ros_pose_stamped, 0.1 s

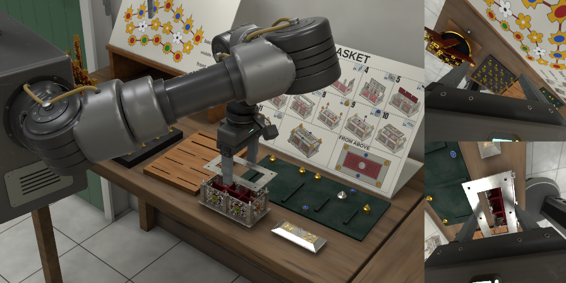R 461 -230 97, 1 0 -100, -97 -23 -1, 79. L 536 318 287, 0 0 -100, 64 -77 0, 110. Base. Camera -223 -975 788, 54 66 -52, 78 -63 1
right_pose: {position: {x: 0.4605, y: -0.2299, z: 0.0973}, orientation: {x: -0.785, y: 0.620, z: -0.002, w: 0.003}}
right_gripper: {position: 0.0791}
left_pose: {position: {x: 0.5355, y: 0.3183, z: 0.2874}, orientation: {x: 0.940, y: 0.340, z: 0.000, w: 0.002}}
left_gripper: {position: 0.1100}
base: {forward: 0.0000, left: 0.0000, turn_left: 0.000}

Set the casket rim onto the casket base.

right_pose: {position: {x: 0.4462, y: -0.2336, z: 0.0911}, orientation: {x: -0.786, y: 0.619, z: 0.001, w: 0.002}}
right_gripper: {position: 0.0694}
